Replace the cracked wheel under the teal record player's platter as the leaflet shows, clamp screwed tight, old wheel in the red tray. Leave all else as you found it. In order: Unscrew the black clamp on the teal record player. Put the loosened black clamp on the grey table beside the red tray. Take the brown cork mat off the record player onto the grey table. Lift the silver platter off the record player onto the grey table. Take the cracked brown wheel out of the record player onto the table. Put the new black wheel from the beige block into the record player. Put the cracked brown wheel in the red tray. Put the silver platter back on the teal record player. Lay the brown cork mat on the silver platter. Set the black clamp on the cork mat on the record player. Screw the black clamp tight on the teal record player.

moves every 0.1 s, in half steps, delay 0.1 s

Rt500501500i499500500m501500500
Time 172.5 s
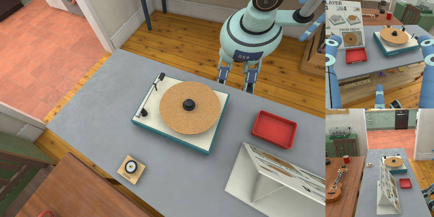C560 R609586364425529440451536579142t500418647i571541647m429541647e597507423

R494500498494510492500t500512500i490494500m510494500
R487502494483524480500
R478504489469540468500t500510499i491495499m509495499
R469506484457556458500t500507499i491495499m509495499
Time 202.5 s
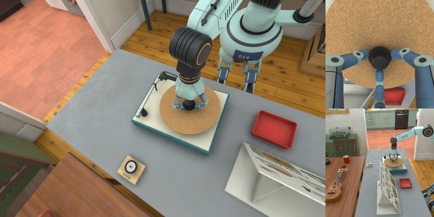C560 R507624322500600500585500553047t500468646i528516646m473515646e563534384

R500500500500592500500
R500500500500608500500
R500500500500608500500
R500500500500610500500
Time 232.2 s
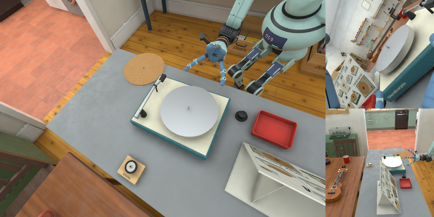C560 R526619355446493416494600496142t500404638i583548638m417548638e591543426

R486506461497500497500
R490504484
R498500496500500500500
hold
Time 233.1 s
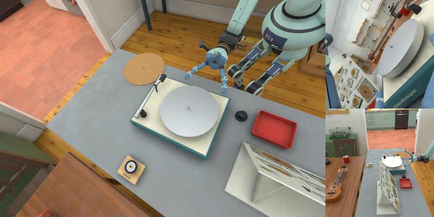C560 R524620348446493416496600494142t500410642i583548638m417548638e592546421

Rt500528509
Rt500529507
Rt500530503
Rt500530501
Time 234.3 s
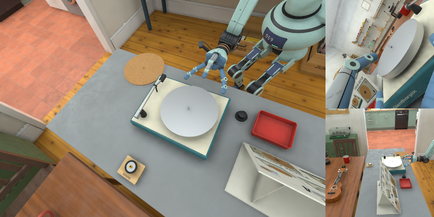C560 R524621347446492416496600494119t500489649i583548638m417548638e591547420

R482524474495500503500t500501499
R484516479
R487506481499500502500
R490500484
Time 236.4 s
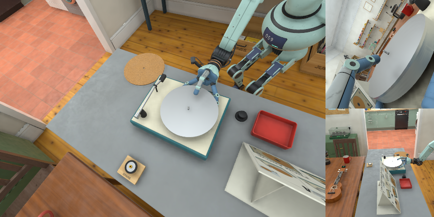C560 R515625333446489417494599490118t500493646i584548637m416548637e588559414

Rt500528477
Rt500526475
Rt500519473
Rt500517470
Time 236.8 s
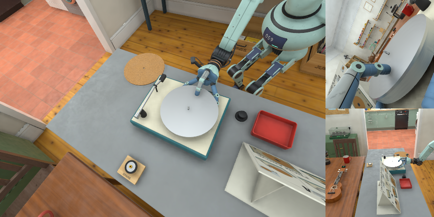C560 R515625333446488417494599490124t500515629i584550637m416550637e588559414

Rt500516470
Rt500515470
Rt500514471i498495503m502496503
hold
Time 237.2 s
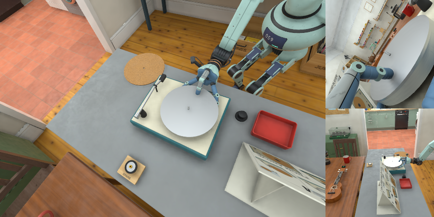C560 R514624332446488417493599490128t500518621i584553635m416553635e588559414

hold
R503508503495500503500
R503506505489500507500
R505504507487500510500
R505502507487500510500
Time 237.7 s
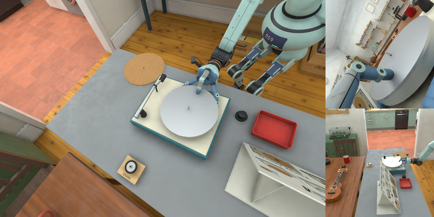C560 R515624333447484417492599487130t500519620i584554635m416554635e587560413

R505500507487500510500
R505500507485500508500
R503498508484500510500
R503498508485500511500
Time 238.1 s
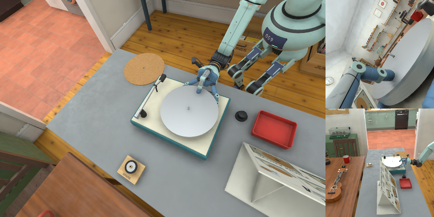C560 R515623334448474419486597478134t500520619i585557634m415558634e586565412

R505498507485500511500
R506496508484500510500
R506496508484500510500
R503496508484500510500
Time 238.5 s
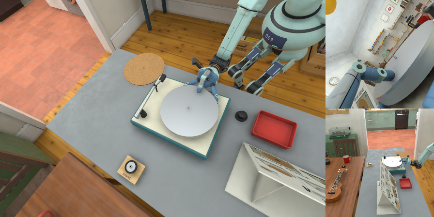C560 R516622335450464421481593470135t500520618i585559633m415560633e584569411

hold
R503498505493500505500
hold
R502498504
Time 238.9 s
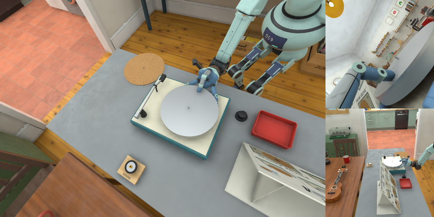C560 R517622336451458423478591465136t500520618i585560632m416561632e584572411

hold
R503492505493500505500
R503484505490500505500
R503478505489500507500
R503478505492500506500
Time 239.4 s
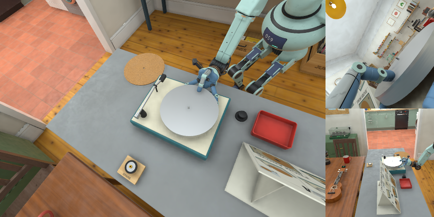C560 R517621336451456425477590463137t500521618i585561632m415561632e584573410

R503484505
hold
hold
R502482504
R502470504
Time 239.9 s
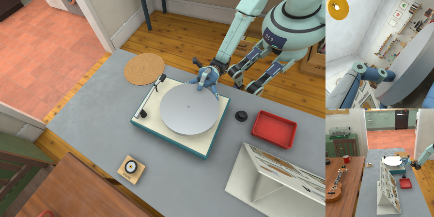C560 R517619336452454425475589461137t500521618i585561632m415562632e584572410

R502464504
R503470503
R503480503
hold
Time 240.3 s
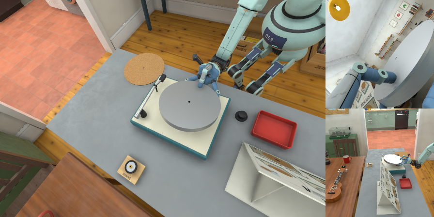C560 R517614337452454425475589461138t500523614i585561632m415561632e585568411

hold
hold
R502480501500500500500
R502466504504500498500
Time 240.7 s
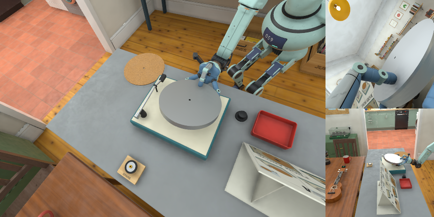C560 R517613337452454425475589461139t500523613i585561632m415561632e585567411

R503458505507500495500
R502454507508500494500
R498454514508500494500
R491456526508500494500
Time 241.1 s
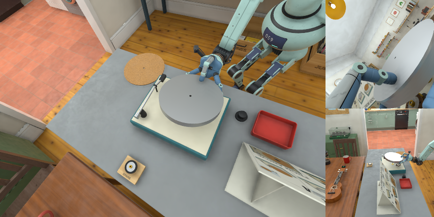C560 R518605338450461423479592467139t500523613i585561632m415562631e588557415

R477472546505500497500
R462488563
R454496572500500500500
R456500573
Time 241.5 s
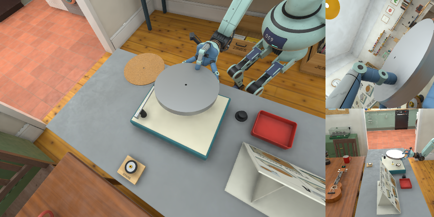C560 R513600347449467421483594472139t500523613i586561632m415562631e589549422

R458500574
R455502574496498502500
R456500573
R455500574
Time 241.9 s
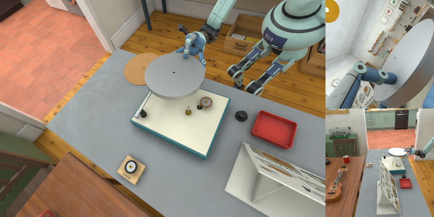C560 R503600363449468420483595472139t500523613i585561632m414562631e584550430

R456502573499500502500
R455500574
R455500574
R455502574499502502500
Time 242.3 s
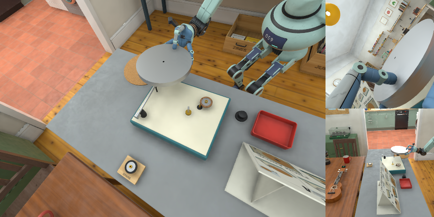C560 R493601379450468420484595472139t500523613i586561632m415562631e579553439

R456500573500500500500
R455500574
R456500576
R456502573
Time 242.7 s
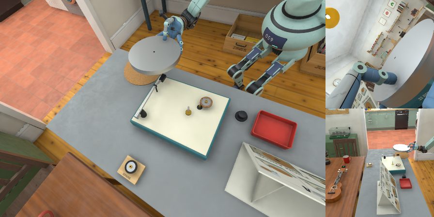C560 R483602395450469419484595473139t500523613i586561632m415562631e575558448

R455500574
R455504574500502500500
R459514570
R461526564
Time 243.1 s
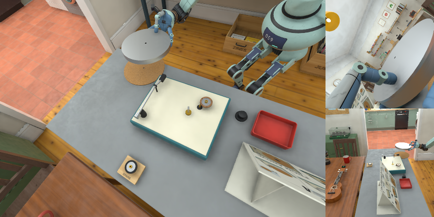C560 R473603411450470419485595474139t500523613i586561632m414562631e571565457

R470548551499500502500
R479566534500500500500
R489578519
R496578507
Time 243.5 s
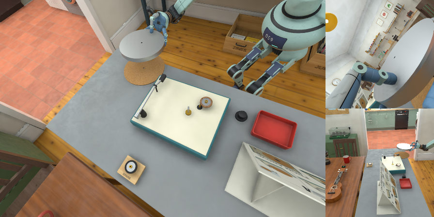C560 R466614422450471418485596475139t500523613i586561632m414562631e567579464

R499576502
R498564499
R501548498
R501536498500500500500
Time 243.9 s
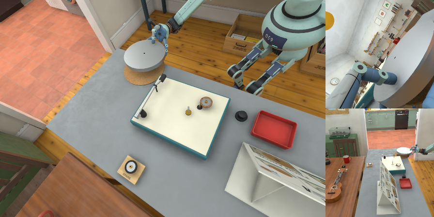C560 R466630423450471418485596475139t500523613i586561631m414562631e565593465

R500518500
hold
hold
hold
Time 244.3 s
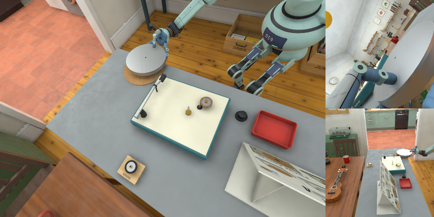C560 R466635423450472418486596476140t500523613i586561631m414562631e565598466

hold
hold
R501496498
hold
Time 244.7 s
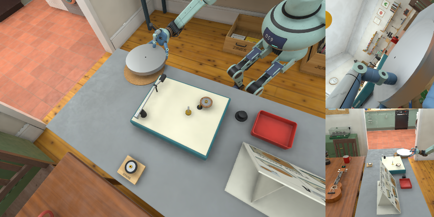C560 R466635423450472418486596476140t500523613i586561631m414562631e565598466

hold
hold
R500502500500500500500
R500510497501500498500
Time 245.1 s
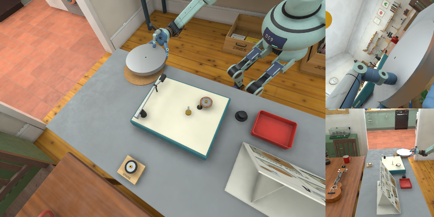C560 R466635423450472418486596476140t500523613i586561631m414562631e565597465

R500514497503500497500
R500514497504500495500
R500506500
hold
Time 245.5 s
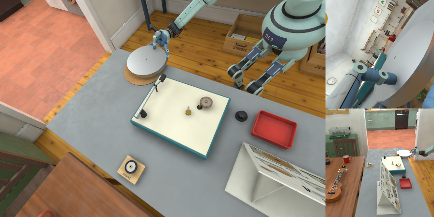C560 R466638422449477417489597479140t500523613i586561631m414562631e565598466

hold
Rt500486518
Rt500482519
Rt500484513
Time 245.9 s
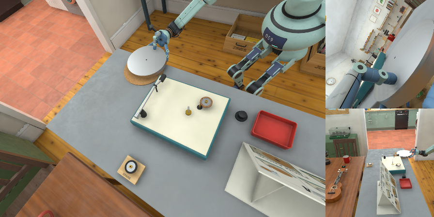C560 R465639422449477417489597480137t500521616i586559632m414560632e565597466

Rt500485506i499495502m501495502
Rt500484506i502498500m498498500
Rt500483507i503499499m497499499
Rt500482507m497499499
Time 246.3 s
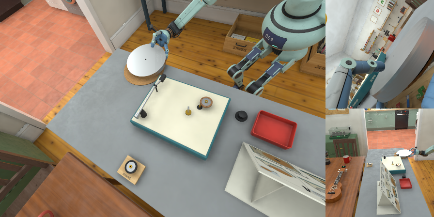C560 R466638422449476417489597479115t500499632i584550637m416551636e565598466

Rt500482505i502499499
Rt500482503
hold
hold
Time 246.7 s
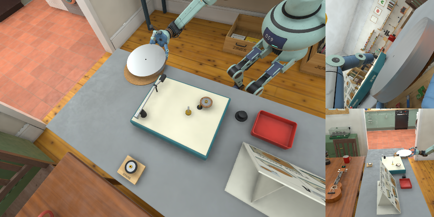C560 R466638422449476417489597479132t500476639i585551636m415552636e565598466

hold
R500506500
R500514500
R500518500
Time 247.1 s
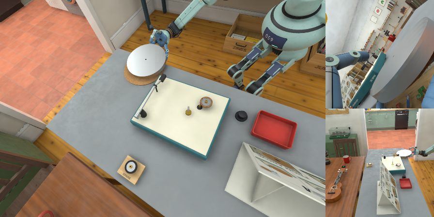C560 R465639422449476417489597479136t500470640i585551636m415552636e565599466

R500518500
R500518500
R502520501501500498500t500501498
R500514500t500499499
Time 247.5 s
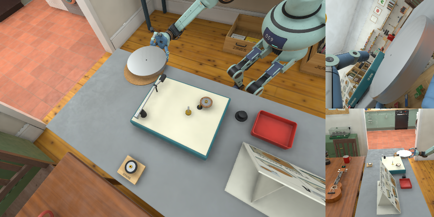C560 R466643422449476417489597479137t500470640i586550636m413551635e565603466

R500504500t500495503
Rt500492505
Rt500492505
Rt500494503
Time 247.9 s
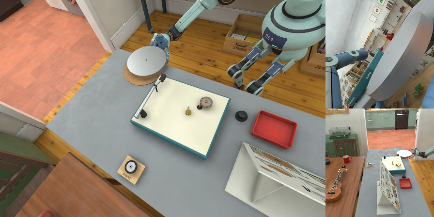C560 R466645422449477417489597480140t500466642i586549636m413551635e565604466

hold
hold
R500502500
hold
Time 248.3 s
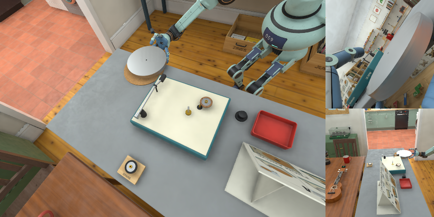C560 R466645422449477417489597480142t500460645i586549636m413551635e565604466

hold
hold
R513502522
R528502545
R541500566
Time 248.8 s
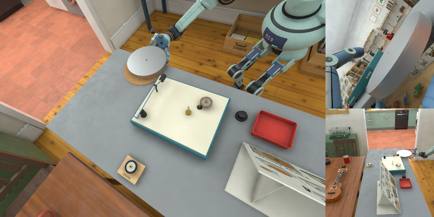C560 R467645424449477417489597480142t500460645i586549636m413551635e565603467

R550502577
R553500564508500497500
R556498542515500492500
R557476517518498492500
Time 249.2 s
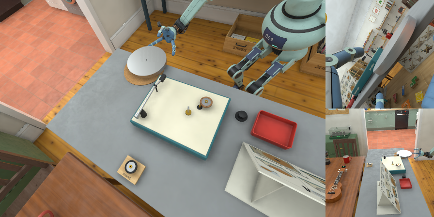C560 R477645439448480417490598482142t500460645i586549636m413551635e566593474

R558452503521498491500
R560434485519496490500
R564424471517496486500
R566430457518496482500
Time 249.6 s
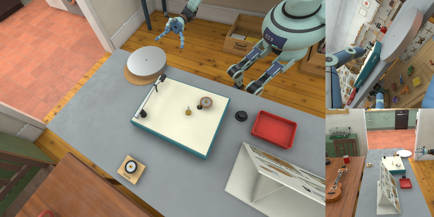C560 R489637440447494415497600495142t500460645i586549636m413551635e571569474

R570438446521498479500
R572450441526500475500
R572462441528502474500
R572472446528504474500
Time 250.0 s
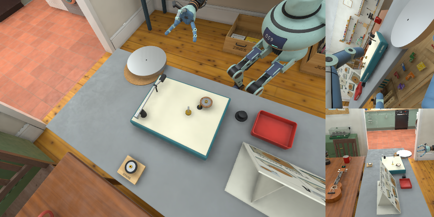C560 R504624430447516416513599511142t500460645i586549636m413550635e584542466

R573478452529506475500
R572480462531510476500
R570482470529512478500
R572482480528516479500
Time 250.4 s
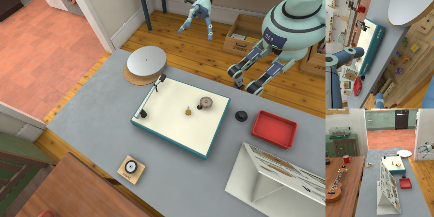C560 R519620420448542426531590529142t500460645i587549636m413550635e603523456

R571480487528520482500
R566478496525522487500
R557478504522522490500
R542482507516518493500
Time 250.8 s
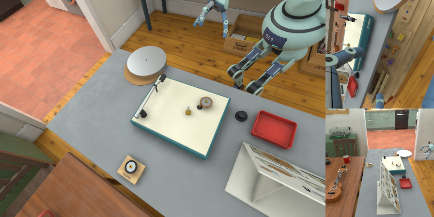C560 R534616417445561444547579540142t500460645i587549636m413550635e626511451

R529484506511512496500
R516492503505506497500
hold
hold
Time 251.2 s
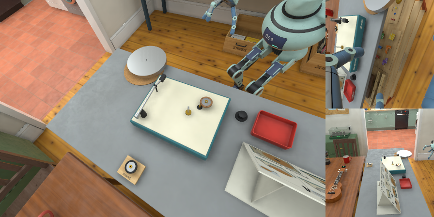C560 R541613419442568455554573541142t500460645i587549636m413550635e639508451

hold
B501500501
B507500508
B518499521
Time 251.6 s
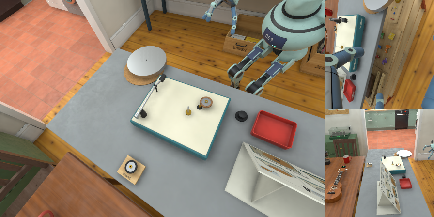C560 R541613418442568455554573542142t500460645i587549636m413550635e639508451

B531499536
B543500548
B553500559
B560501567
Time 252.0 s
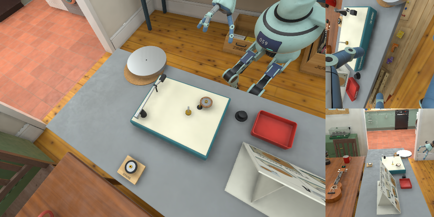C560 R533612399448568448548573548142t500460645i587549636m413550635e629508444

B562501570
B564501572
B562501571
B558501566
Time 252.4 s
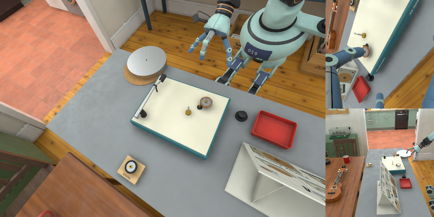C560 R525613360460568439537573557142t500460645i587549636m413550635e609508426

B550501558
B539500546
B528500532
B515500518
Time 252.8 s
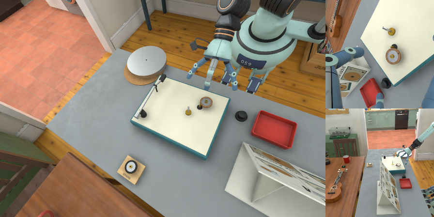C560 R524613330471568433528573563142t500460645i587549636m413550635e596508407

hold
hold
hold
hold
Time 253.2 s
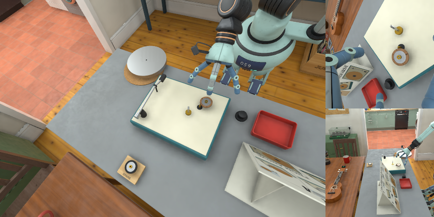C560 R526613327472568432526573563142t500460645i587549636m413550635e594508403

hold
hold
hold
R497520497t500484502i488493509m506496504
R492540493t500485502i487493510m507496505
